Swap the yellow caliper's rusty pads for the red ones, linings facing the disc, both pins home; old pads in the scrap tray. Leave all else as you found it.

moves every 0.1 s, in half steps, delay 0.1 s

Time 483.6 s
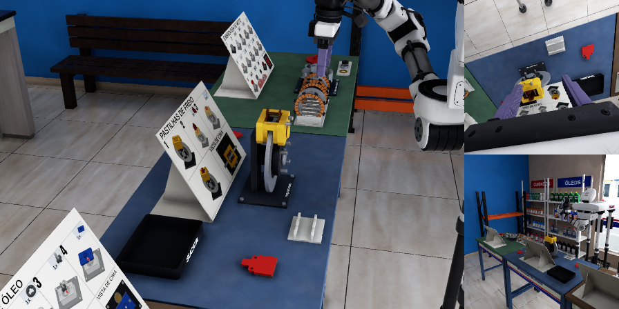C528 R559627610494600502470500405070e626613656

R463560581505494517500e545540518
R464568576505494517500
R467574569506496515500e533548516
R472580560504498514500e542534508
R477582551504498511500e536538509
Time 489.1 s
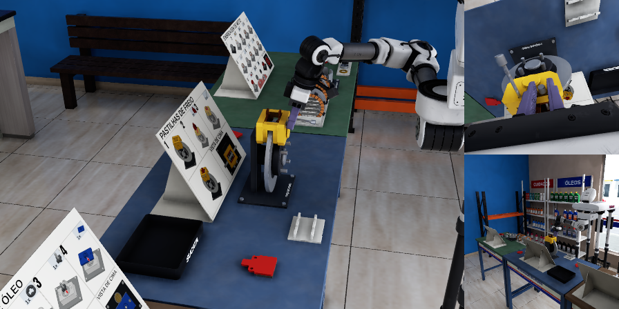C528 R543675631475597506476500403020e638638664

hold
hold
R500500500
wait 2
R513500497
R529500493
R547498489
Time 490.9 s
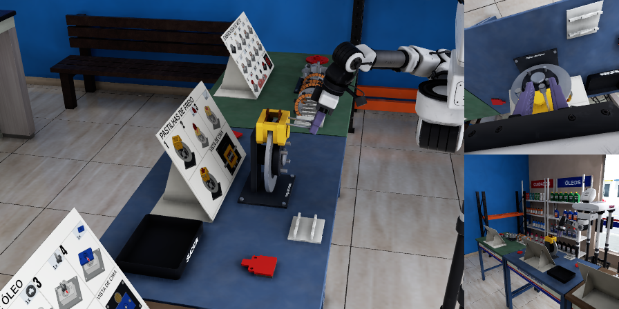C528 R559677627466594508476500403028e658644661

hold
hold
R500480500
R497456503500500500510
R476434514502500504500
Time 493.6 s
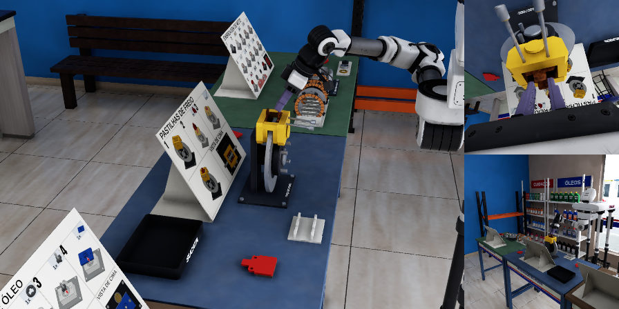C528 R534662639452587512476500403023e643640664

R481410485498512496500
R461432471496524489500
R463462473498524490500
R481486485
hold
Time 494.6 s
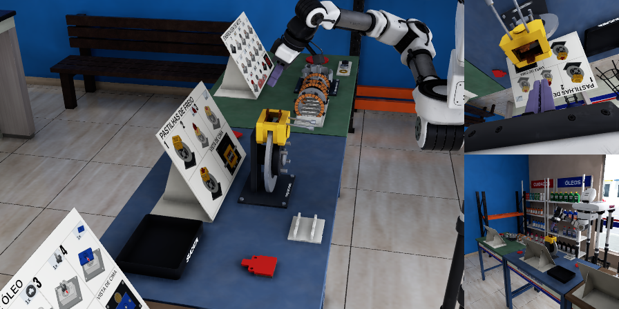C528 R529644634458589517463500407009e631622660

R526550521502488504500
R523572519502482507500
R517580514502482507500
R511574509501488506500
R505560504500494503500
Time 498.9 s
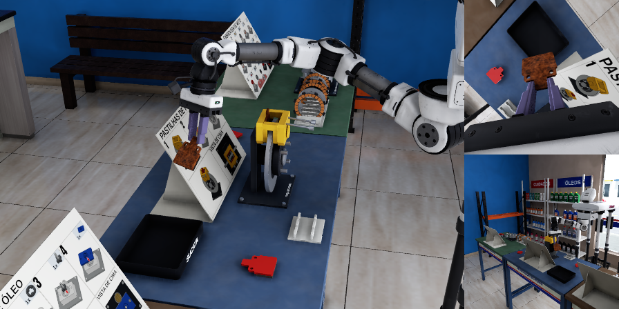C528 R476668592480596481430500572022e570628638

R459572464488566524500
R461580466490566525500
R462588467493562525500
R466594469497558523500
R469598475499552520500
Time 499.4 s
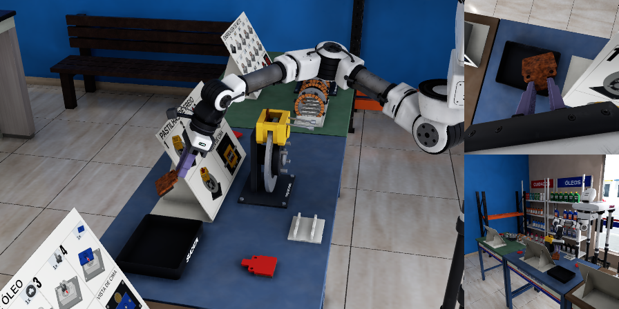C528 R465688584452588492483500599022e569630638

R475598477500546518500
R484586485502536517500
R490568490503526513500
R495536496502514507500
hold
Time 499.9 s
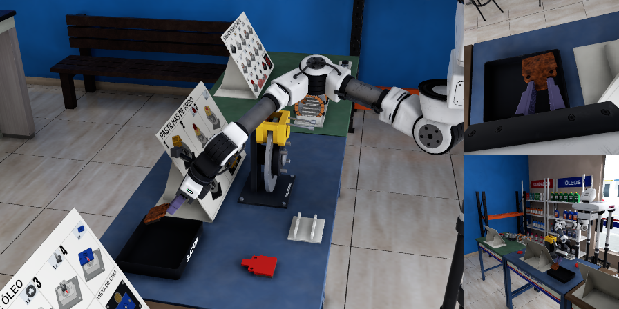C528 R459711580441580512520500598022e559638629

R500498500
hold
hold
Re499484494
Re497460482
R501498498e496446473
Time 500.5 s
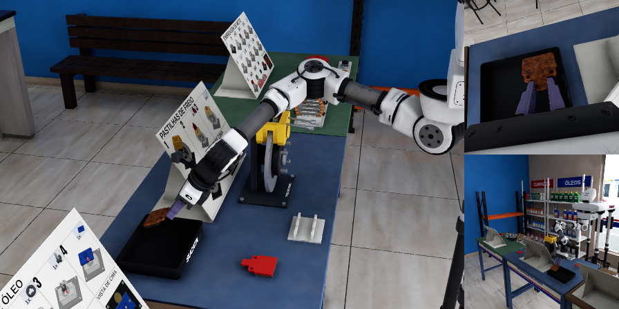C528 R459713579440579513522500598022e558638628

Re496452473
R500498500
hold
hold
hold
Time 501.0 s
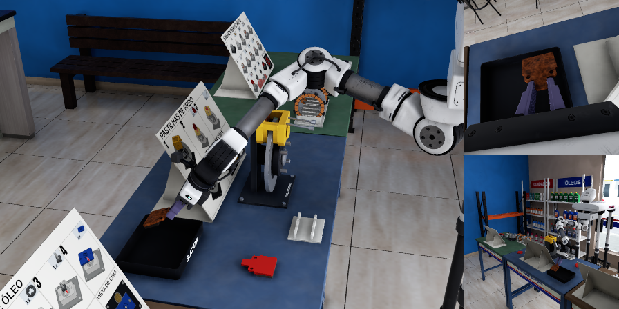C528 R458713579440579513522500598022e557630624

R501532498502504501504
R503562497502508501500
R503568497
R501546498
R508534499
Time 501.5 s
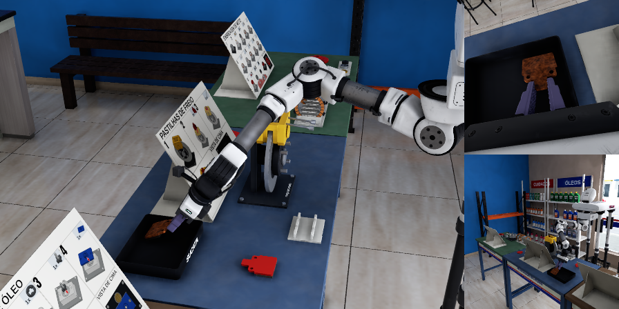C528 R458723579441579516525500597022e554636622

R515534497e496514499
R513532497e495510496
R508522496498502499517
hold
hold
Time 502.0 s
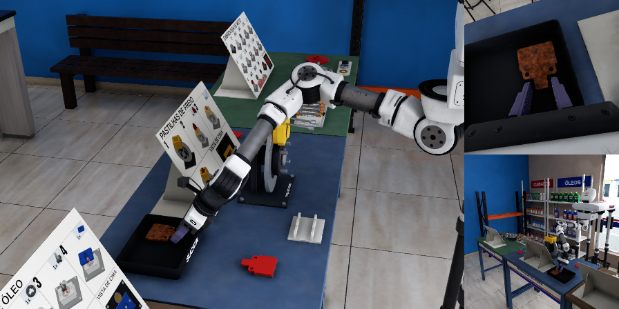C528 R461730578440578516526500597039e553640622

hold
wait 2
R499462502
R505426497500500497524
R536420478498500490500
R573444454495498478500
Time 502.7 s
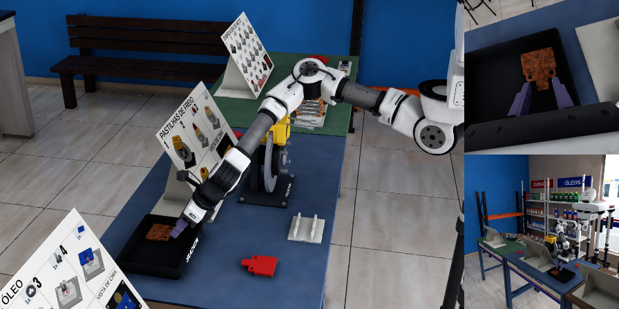C528 R461723578441579516526500597038e555635623

R596470439491498467500e511454493
R604488432488500457500e502472488
R609502429488500449500
R610514427487498446500
R606530429488498449500
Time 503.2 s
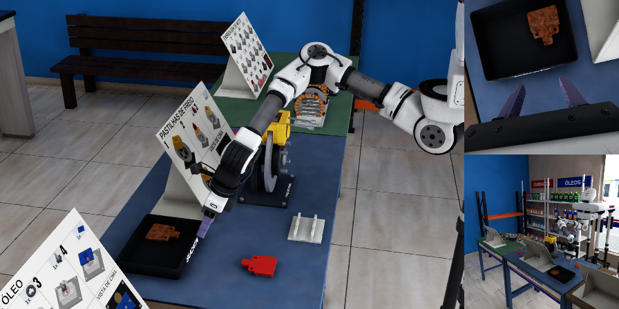C528 R484715563466594509526500597062e557626622

R600540434490500456500
R580548449492500468500
R557546464495500481500
R529532483498500490500
hold
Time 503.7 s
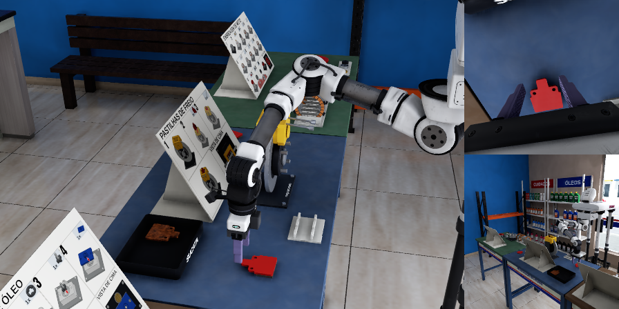C528 R506725549498600500525500597062e553634619

hold
hold
R502518501500500500474
R502534501500500500468
R502536501
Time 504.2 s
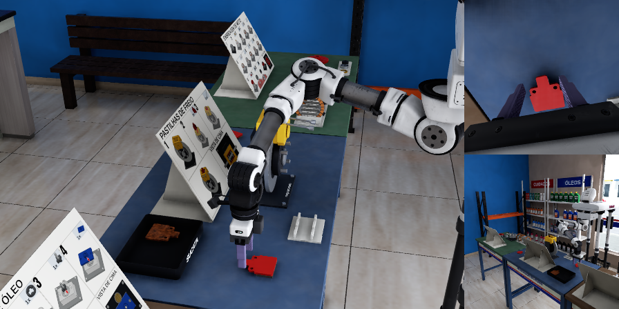C528 R507728548500600500525500597062e552636619

R499524502
R499512502
hold
R500500500
R500500500500500500490
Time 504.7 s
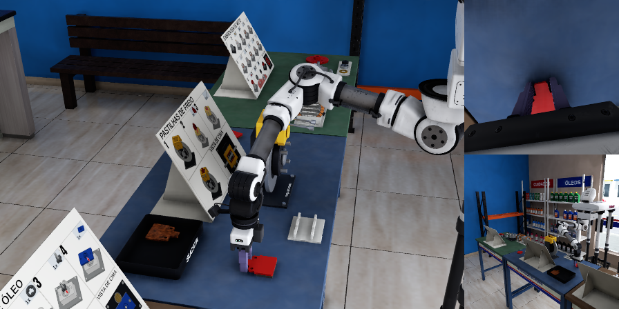C528 R507733548500600500525500597030e551639618

hold
hold
hold
R508480499495500481500
R517458495490500461500
R523448493488500452500
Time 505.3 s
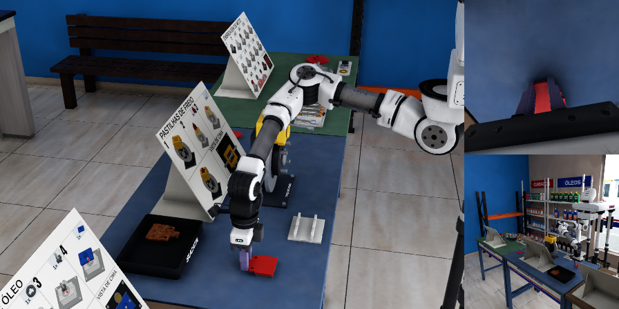C528 R508732548504600499525500597022e551639618

R533452491488498452500
R539458490488498452500
R542464490490500456490
R526478493493500471478
R511492496
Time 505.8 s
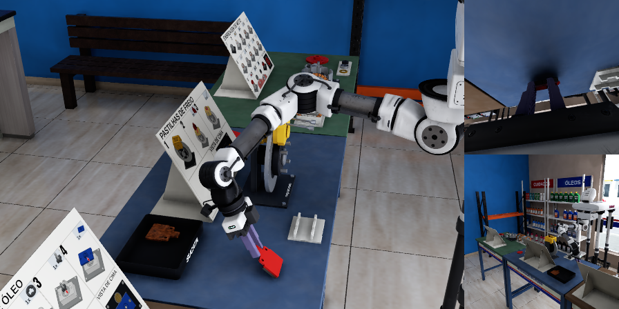C528 R516721546544589489525500597022e549645617

R501498498
R500498500
hold
hold
hold
R501472506502500501500
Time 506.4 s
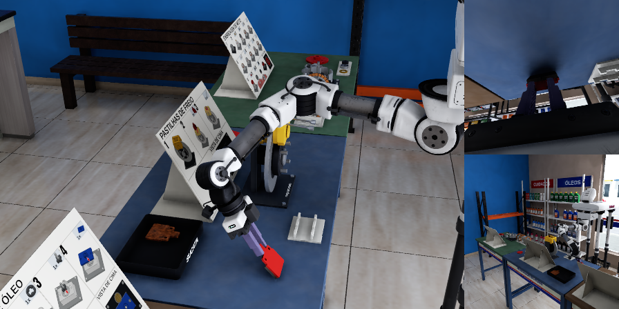C528 R518720545548587488525500597022e549646616

R501442514502500504500
R503414525501500508500
R506400533501500508500
R507394542502500510500
R508396548504500514500
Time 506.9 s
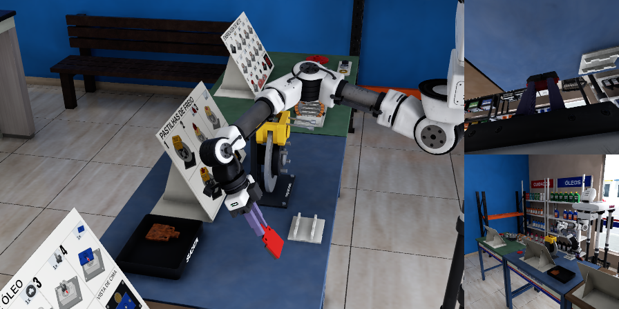C528 R518705550543589489525500597022e554636621

R509400556505500517500
R509402562505500517500e556454548
R510408567503500518500e560472554
R510414573504500521500e566468551
R513418580507500523500e570474554
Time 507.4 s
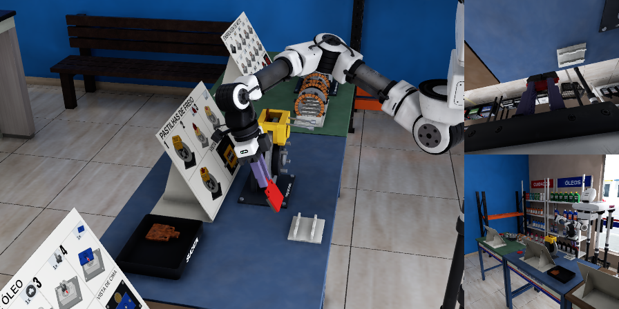C528 R521679564530595492525500597022e567622633

R514422584507500523500e571488555
R515428589505500525500e578488553
R514434594505500525500
R517438596507500523500
R517444599505498522500
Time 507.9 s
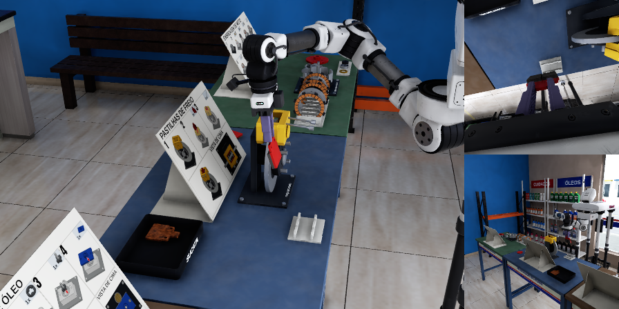C528 R525660586508600497525501597022e588616647

R519452603506500521500
R518460608505500519500
R520468609505500517500
R519476610503500515500
R519488610504500514500e582520523
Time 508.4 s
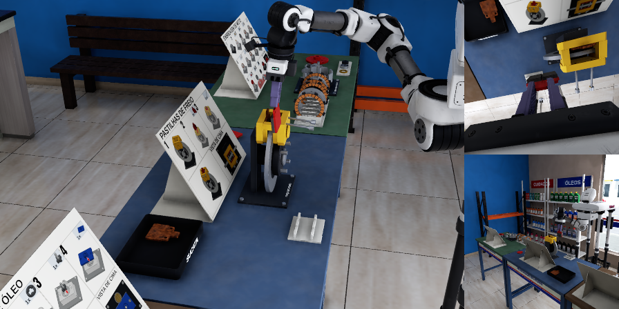C528 R530648613490599502524500597022e611617656

R518502608503500513500e576526521
R518518589502500510500e561528516
R513526567502500507500e544532515
R505520535
hold
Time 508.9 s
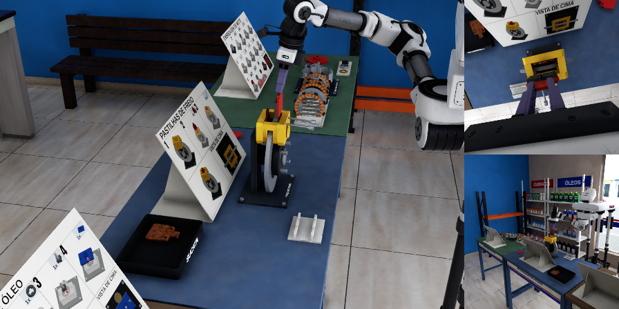C528 R535650638480598505524500597022e628624661

hold
R501498498
hold
R498504499
R497512497
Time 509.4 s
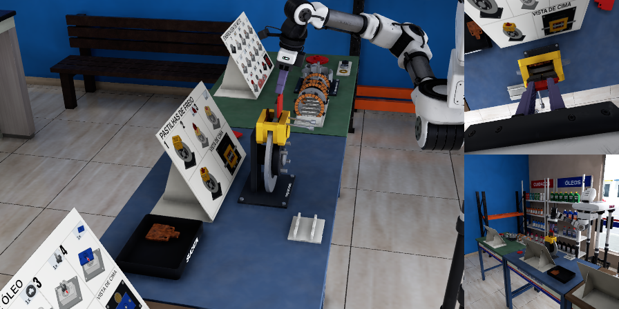C528 R535651639479598505524500597022e629625661

R498518499
R501520498
R506518499
R507518498500502500500
R504520498
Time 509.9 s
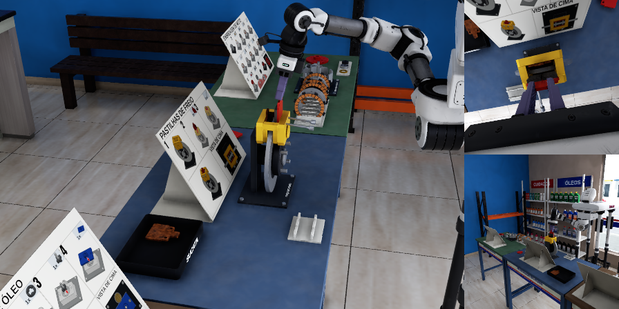C528 R535656639479598505524500597022e629627662

R503522500
R503514500
hold
hold
R501520498
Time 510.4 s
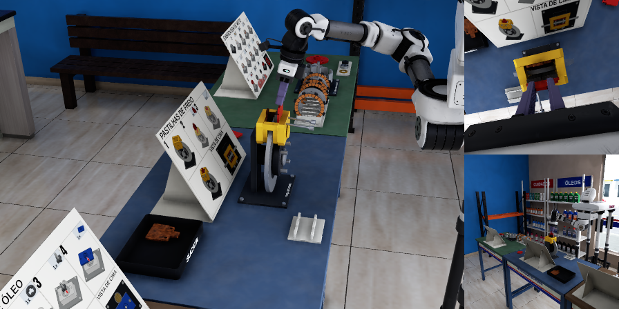C528 R535660639479598505524500597022e630629663

R500538500
R500544500
R500534500
R498522499
R498512499500500500516
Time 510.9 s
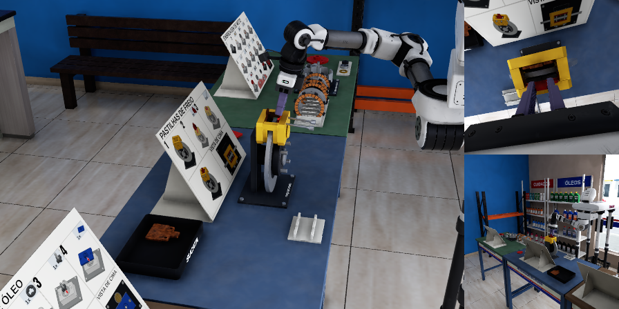C528 R535668639480598505524500597022e631632663

R500506500
hold
hold
hold
hold
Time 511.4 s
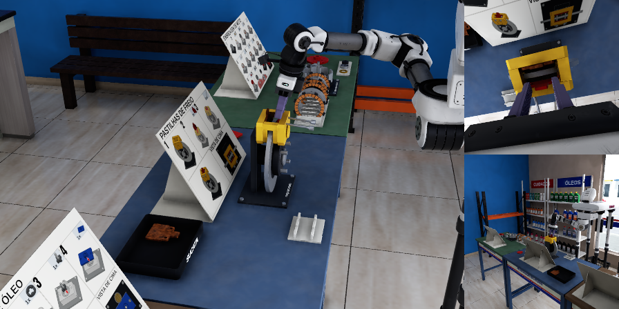C528 R535669639480598505524500597038e631633664

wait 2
R485494503497500487500
R468490508493500477493
R458502507493498471500
R464516507493498474500
R478514505498500483500
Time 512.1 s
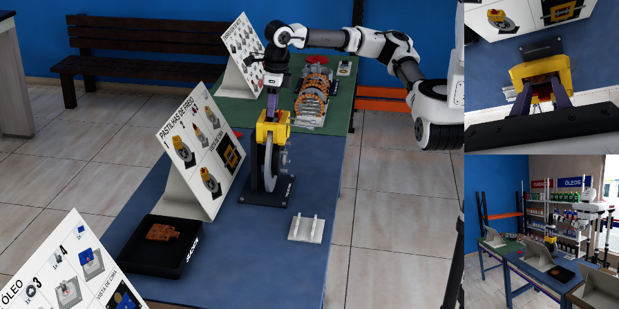C528 R529669640495600501524500597030e620630662

R492506504499500494500
hold
R500500500500500500469
hold
hold
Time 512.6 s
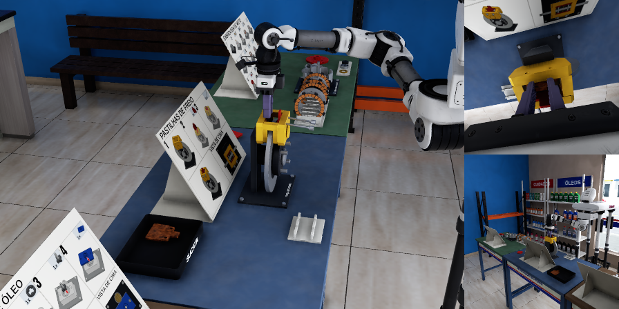C528 R527670641500600500524500597022e613630661

hold
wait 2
R500474500
R500442500
R500410500
R497398497
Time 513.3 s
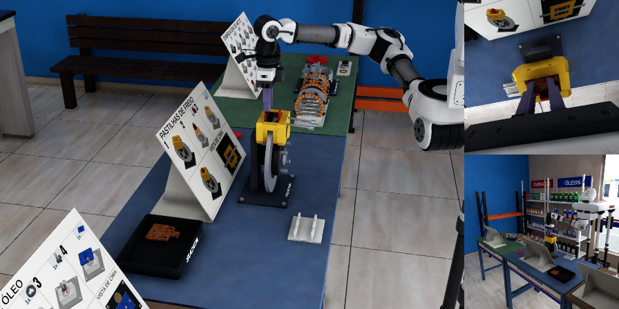C528 R527663641500600500524500597022e613627660

R476420475500502503500
R451456450502504504500
R430488428502508507500
R421500420502510507500
R420508417502510510500
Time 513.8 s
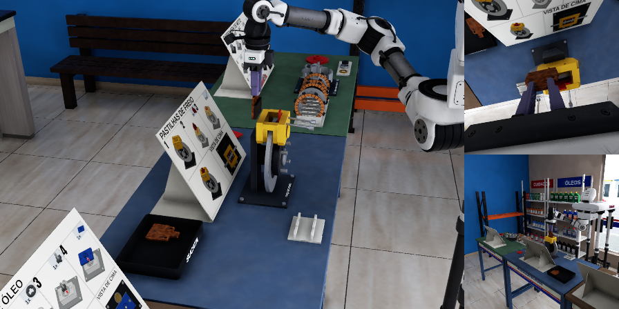C528 R516649630497600501528500596022e603618654

R420512417504510511500
R420518417506512512500
R420524417504514514500
R422530419506516515500
R423532420507518516500e429524458
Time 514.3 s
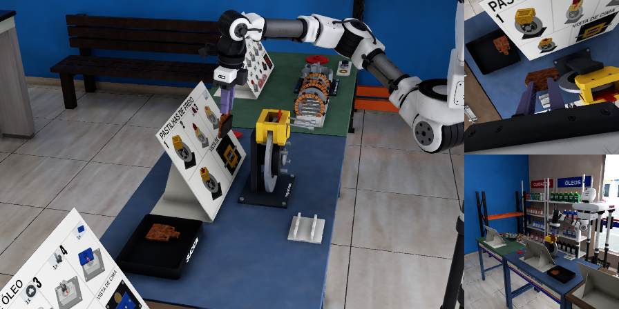C528 R495654609487599505538500593022e584616644

R425536421507518516500e424538457
R425542421507520516500e429532450
R425546424509520518500
R428548426510518516500
R430554428510518516500
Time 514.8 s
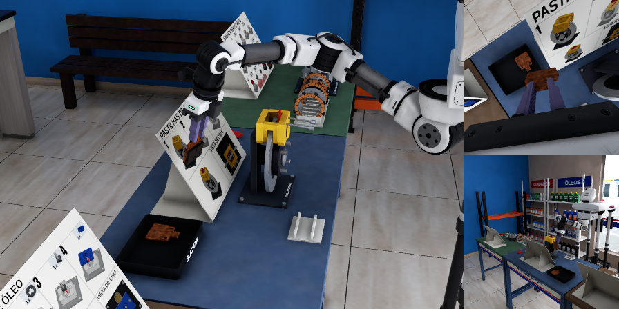C528 R476664589475595516553500585022e566622632

R431560429509518515500
R436566433510516513500
R439568435510514510500
R441576439510512510500
R446582443508510509500
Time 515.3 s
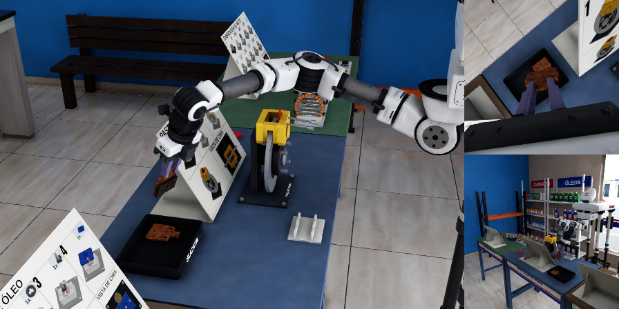C528 R459680572468591527565500576022e551628612

R452590451507510508500
R458594456505508507500
R470586468505506507500
R479570478503504505500
R491538492
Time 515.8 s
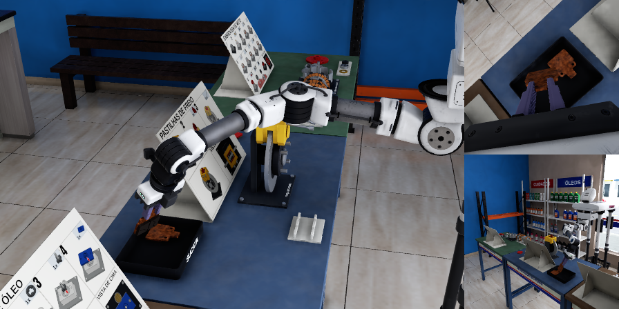C528 R447702561465587534570500572022e542641593

R497514497502502501500
hold
hold
R500532500500500500504
R500560500
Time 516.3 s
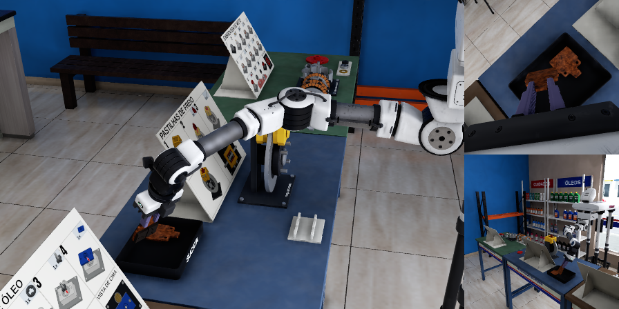C528 R446705560465587535571500571022e541645590

R500566500
R501548496
R518538481495500496500
R538542466490500490500
R538554466487500484500
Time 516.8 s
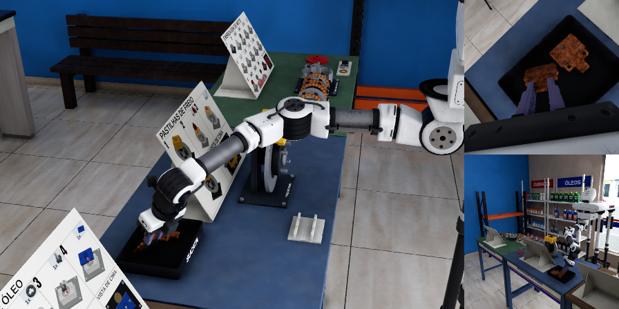C528 R449718557466588534571501571022e540651589

R531556471487500484500
R525552479487500487500
R516542487489500488516
R508524493
hold
